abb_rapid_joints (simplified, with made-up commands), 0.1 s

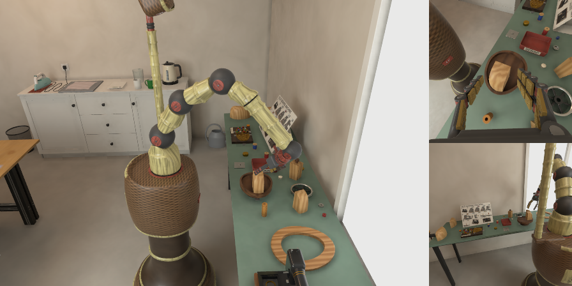R joints 12 32 18 87 27 77 28, 544 16 206, -38 54 -75, 82 57 0, 80. Torso joints 260. Base. Camera 491 -1312 1083, -13 87 -48, 99 13 -3
MoveAbsJ [12.3,32.1,17.6,87.5,27.4,77.1,28.1], v10, fine, tool0;
g_MoveTo 80.3;
Set_torso [259.9];
Set_base [0.0,0.0,0.0];

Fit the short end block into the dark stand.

MoveAbsJ [9.0,37.1,15.6,81.0,20.7,83.4,22.0], v300, fine, tool0;
g_MoveTo 91.8;
